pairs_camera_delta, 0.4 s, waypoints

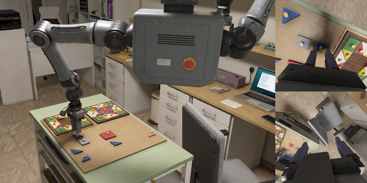R 452 -293 1590, -2 92 39, 99 9 -15, 94. L -332 206 1574, -3 92 39, -72 -29 64, 30. Base. Camera 866, 2 -92 -39

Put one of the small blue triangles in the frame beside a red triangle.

R: position x=+0 y=+0 z=+0 | L: position x=-1 y=+26 z=+10 rotation rx=-0.1 ry=+0.1 rz=+0.0 grip=-30 | base forward=+0 left=+0 turn_left=+0.0
